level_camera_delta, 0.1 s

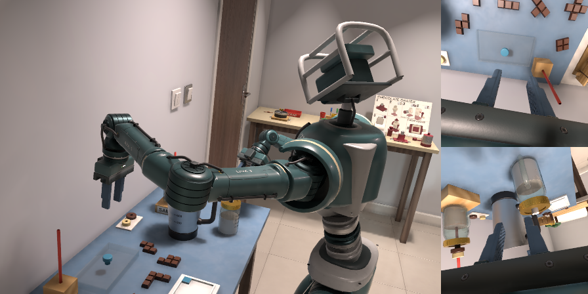R 125 573 1323, -52 63 -57, 73 -2 -69, 32. L -243 494 919, -8 100 0, -36 -3 -93, 40. Base. Camera 745, 3 33 94, 100 -10 0

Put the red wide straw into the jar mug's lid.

R500500500 L463505459501477502498 B500500500
